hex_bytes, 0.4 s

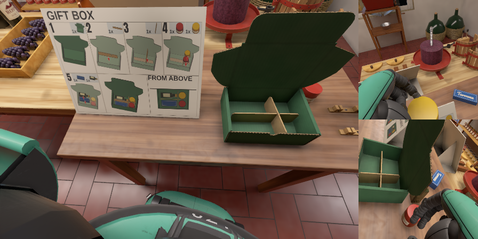R 477 308 290, -9 98 -15, -84 1 55, 17, tips 15 31 124, 24 63 125, 6 63 125, -10 40 66, -22 39 60. L -46 98 394, 51 86 -3, -8 1 -100, 29, tips 15 -16 124, 16 -75 125, 6 -45 63, -10 -43 56, -22 -42 50. Base. Head 17 51. Camera 461, -4 86 51, 100 4 0

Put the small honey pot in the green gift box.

800800800800800800D26800800800800800800800800800800800800800800800A08AABB7187C80E6FBD9F800800800800800800800800800800800800800800800800800800800800
